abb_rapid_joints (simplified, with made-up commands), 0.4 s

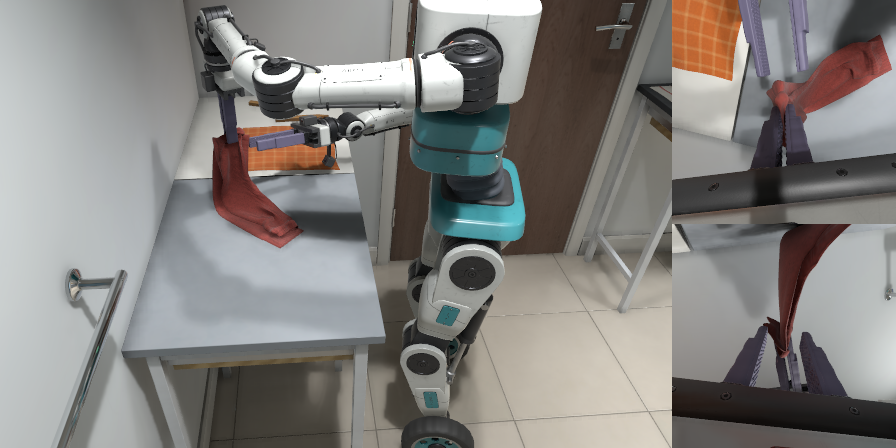R joints -1 22 -36 105 -163 -4 -163, 500 -4 938, 78 62 7, -61 74 29, 44. L joints 84 7 -78 62 79 -97 92, 551 30 971, 0 0 -100, -62 78 0, 6. Torso joints 404. Base. Camera 125 1096 1564, 13 -79 -60, -99 -16 0
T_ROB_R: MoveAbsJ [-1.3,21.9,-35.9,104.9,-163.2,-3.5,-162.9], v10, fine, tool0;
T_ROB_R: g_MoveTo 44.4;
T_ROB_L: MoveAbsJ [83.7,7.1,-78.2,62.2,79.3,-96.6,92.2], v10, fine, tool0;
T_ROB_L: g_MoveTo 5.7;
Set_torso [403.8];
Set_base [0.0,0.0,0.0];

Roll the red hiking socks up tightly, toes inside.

T_ROB_R: MoveAbsJ [-1.2,22.0,-36.0,104.9,-163.2,-3.5,-162.8], v10, fine, tool0;
T_ROB_L: MoveAbsJ [82.6,6.2,-77.8,68.6,79.2,-97.6,99.5], v150, fine, tool0;
T_ROB_L: g_MoveTo 4.4;
Set_base [0.0,-0.1,0.0];
